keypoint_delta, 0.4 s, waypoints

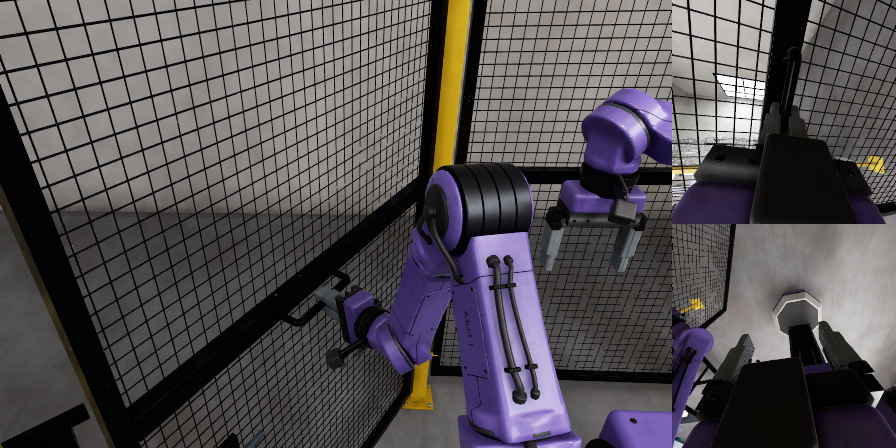R 361 425 580, 0 100 0, 100 0 -6, 94. L -36 595 702, -64 18 75, 15 98 -10, 14. Camera 1569, -1 52 85, 100 2 0

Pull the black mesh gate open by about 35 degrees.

R501500499500499501500499501 L596500474473487478477514474
